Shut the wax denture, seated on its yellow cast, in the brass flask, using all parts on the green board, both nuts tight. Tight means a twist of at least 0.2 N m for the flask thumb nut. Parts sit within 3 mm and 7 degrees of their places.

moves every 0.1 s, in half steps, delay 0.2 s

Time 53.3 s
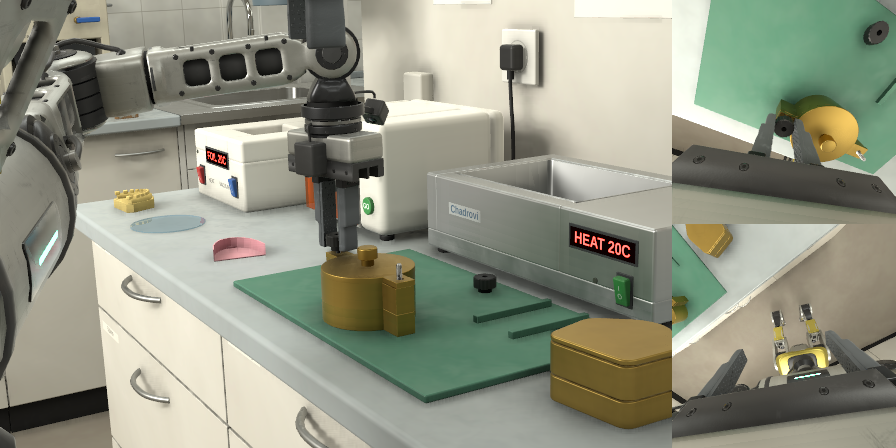C513 R498508406500600500513500401110e484469337 L498572530500600500558500419024e427525520

hold
L500500500500450500510e497484497
L500500500500400500508
L500500500500378500500
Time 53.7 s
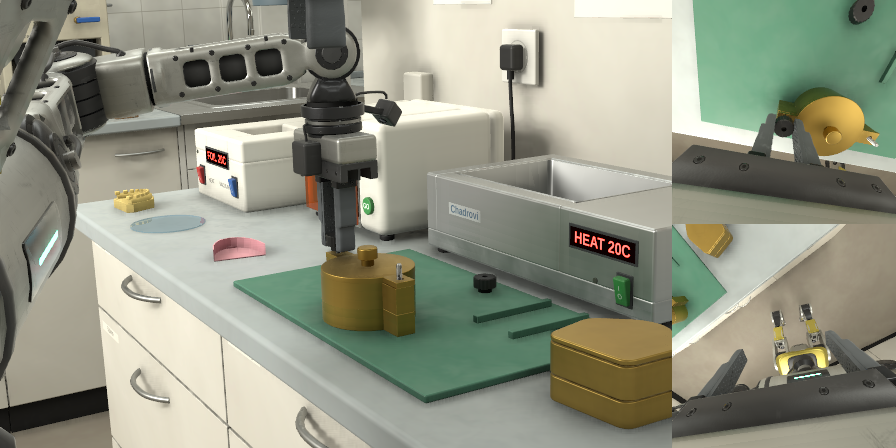C513 R498508406500600500513500401110e484469337 L498572530500600500551500414024e427524520

L500500500500378500500
L500500500500378500500
L500500500500378500500e499480496
L499500498500378500500
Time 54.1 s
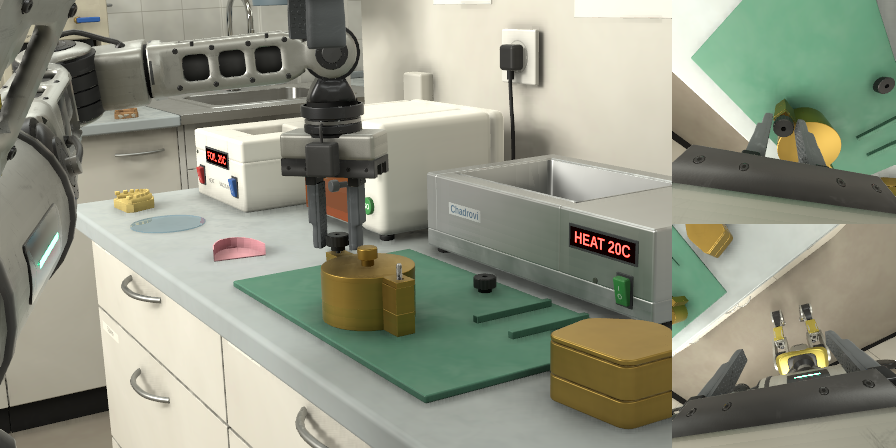C513 R498508406500600500513500401110e484470337 L498572530500600500596500473032e427522520

L500500500500378500500
L500500500500380500500e502480496
L500500500500380500500
L500500500500378500500
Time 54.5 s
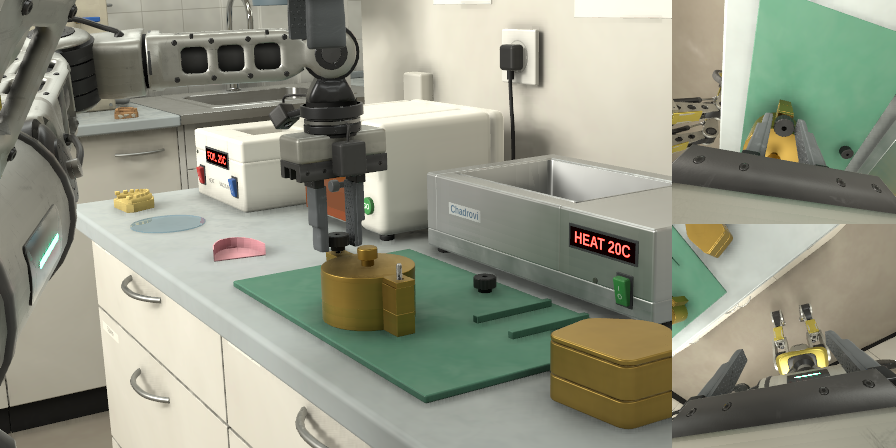C513 R498508406500600500513500401110e484470337 L498572529500600500581500559032e427518519

L500500500500378500500e504472492
L500500500500378500500
L500498500500378500500
L500500500500378500500
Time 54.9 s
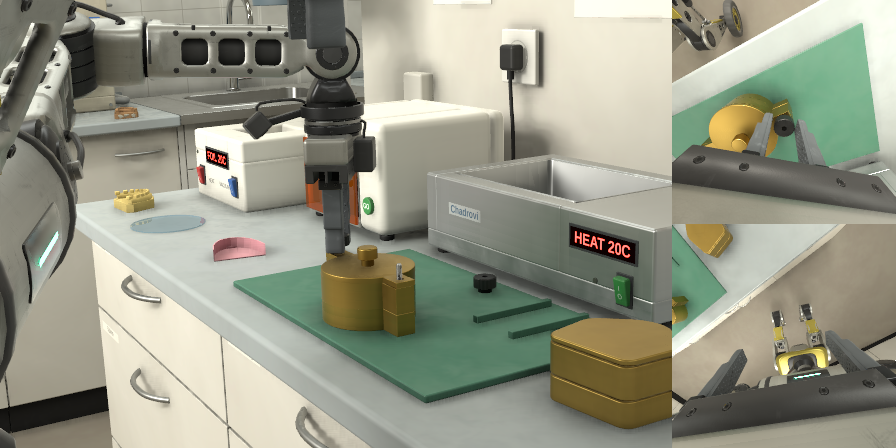C513 R498508406500600500513500401110e484470337 L498572530500600500505500600032e427513517

L500500500500378500500e507470489
L500500500499378498500
L500500500499380498500
L500500500500380500500e510466484
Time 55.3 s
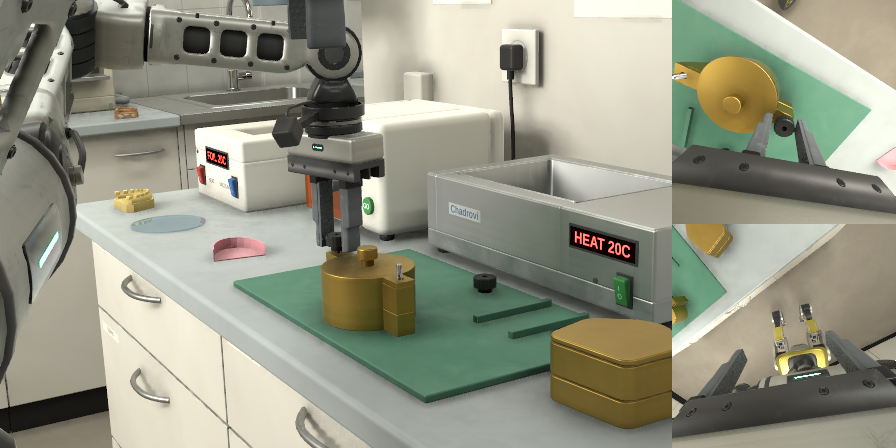C513 R498508406500600500513500401110e484470337 L498572529500600500425499566032e428507515

L500500500500378500500
L500498500500378500500
L500498500500378500500e515462480
L500500500500378500500
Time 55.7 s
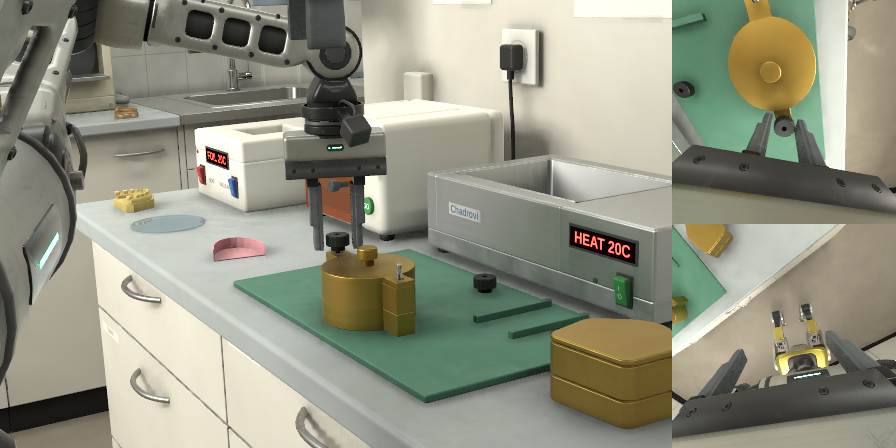C513 R498508406500600500513500401110e484470337 L498572529500600500402500483032e430501512

L500500500500380500500
L500500500500380500500e522462474
L500500500500386500500
L500500500500428500500
